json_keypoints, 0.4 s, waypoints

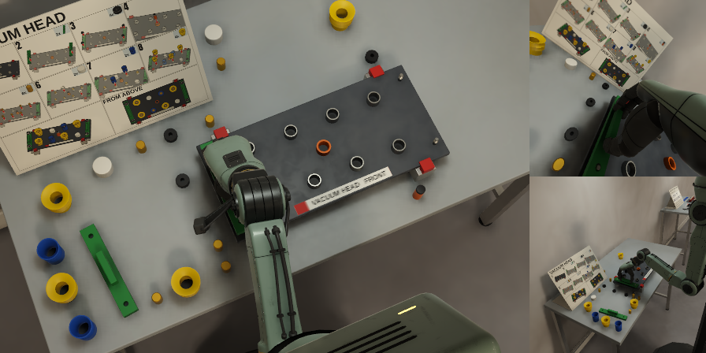R 465 -230 932, 0 0 -100, 91 -42 0, 58, tips 20 16 149, 31 97 150, 7 89 149, -14 51 67. Base. Camera 112 47 2245, 22 -24 -94, -72 -69 1
{"arm": {"points": [465.3, -230.5, 1052.4, 429.8, -214.0, 932.4, 500.6, -247.0, 932.4], "thumb": [19.9, 16.0, 148.7], "index": [30.9, 97.3, 150.1], "middle": [7.4, 89.1, 149.1], "ring": [-13.5, 51.2, 67.1]}, "base": [0.0, 0.0, 0.000]}

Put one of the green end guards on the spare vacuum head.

{"arm": {"points": [465.2, -230.5, 1044.6, 436.4, -217.1, 924.6, 494.0, -244.0, 924.6], "thumb": [21.6, 29.0, 147.6], "index": [29.4, 85.7, 149.0], "middle": [7.7, 88.5, 149.0], "ring": [-13.5, 51.3, 67.0]}}
